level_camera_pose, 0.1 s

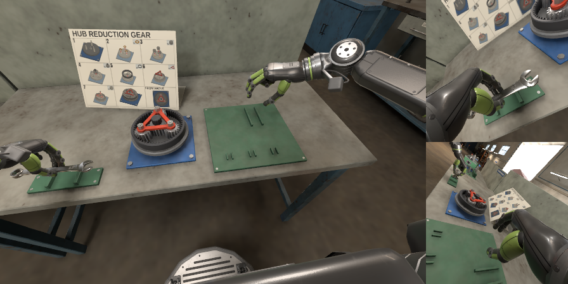R 143 321 448, -39 91 11, -88 -41 24, 45, tips 15 17 125, 24 77 125, 7 77 125, -10 40 66, -21 39 59. L -448 421 253, 1 100 -1, 14 -1 -99, 13, tips 15 -32 124, 24 -60 126, 6 -61 125, -10 -43 56, -22 -42 51. Base. Head -9 50. Camera 485, 0 77 64, 100 0 0
R536580362461591511412459524045t500500500i500500500m500500500r500500500l500500500 L388605313501600499514499401013t500500500i500500500m500500500r500500500l500500500 B500500500 E500500

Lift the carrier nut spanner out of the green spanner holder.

Rt501500500i500501500r500500499 L390594314501600499519498402000t502485495i499508498m500507498l501500500
